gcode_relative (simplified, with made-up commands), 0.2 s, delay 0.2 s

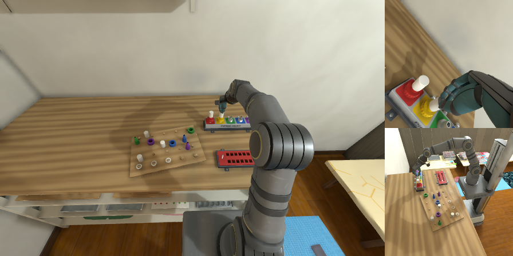R 595 -14 119, 1 0 -100, 100 7 1, 3, tips 13 31 105, 20 46 104, 5 47 105. Base. Camera 18 157 583, 70 -2 -71, -3 -100 0

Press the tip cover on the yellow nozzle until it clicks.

G91 G1 X-0.6 Y1.2 Z9.9 A0.0 B0.0 C0.0 S20.1
M100 (thumb) 0.0 -5.4 0.7
M100 (index) -0.7 5.8 0.1
M100 (middle) -0.1 5.9 0.0
